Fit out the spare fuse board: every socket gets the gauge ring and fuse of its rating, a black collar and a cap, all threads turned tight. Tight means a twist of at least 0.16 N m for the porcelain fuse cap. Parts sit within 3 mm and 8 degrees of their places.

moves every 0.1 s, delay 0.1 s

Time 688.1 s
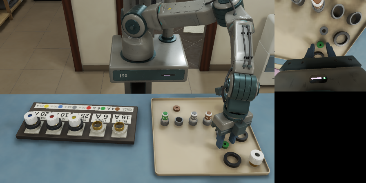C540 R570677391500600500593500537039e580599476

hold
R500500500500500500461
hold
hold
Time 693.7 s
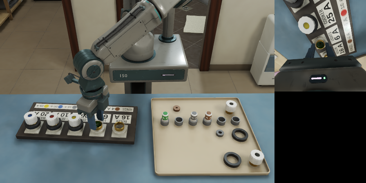C540 R466666405500600500544500590035e532570451

R501496500500498500500
R502488501500494500500
R510480502500490500500e506488513
R523475505500486500500e513483523
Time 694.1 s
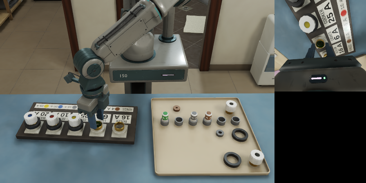C540 R467664405500600500541500591035e532569452

R537477508500484500500e520481530
R546484510500483500500e523481534
R551492511500482500500e523485534
R554498511500482500500
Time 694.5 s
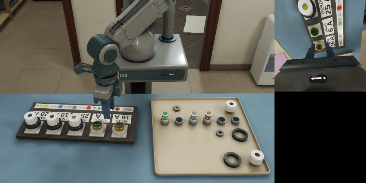C540 R480656408500600500520500598035e539561463

R554500511501483500500
R553500511501483499500
R553502511501482499500e516493529
R553504511500482499500e516495528
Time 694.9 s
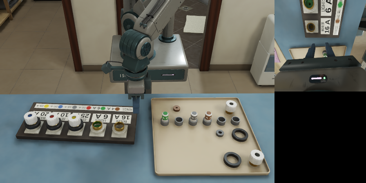C540 R501655412500600500496500600035e547557477

R548509509500485500500
R539515507500488500500
R525518505500492500500
R512517503
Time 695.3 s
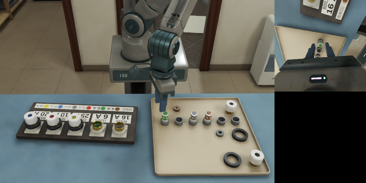C540 R521658416500600500474500597035e553556486

R502512501
hold
R500501499
hold
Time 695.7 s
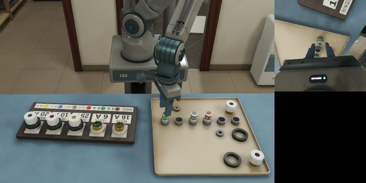C540 R523664417500600500471500596035e554557485

hold
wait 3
R501499500
hold
R500500500
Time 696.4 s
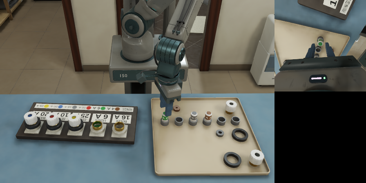C540 R524663417500600500471500596035e554557485

hold
R500502500
R500508500
R499516500
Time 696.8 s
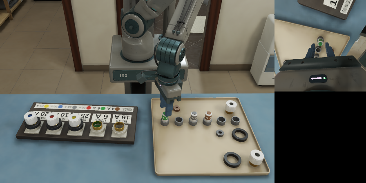C540 R524664417500600500471500596035e554557485

R499519500
R500516501
R500509501
hold
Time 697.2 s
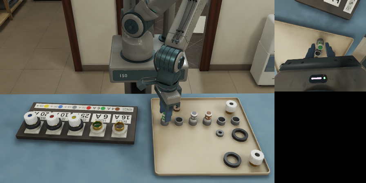C540 R524671417500600500471500596035e555560481

hold
R500499500500500500465
hold
hold
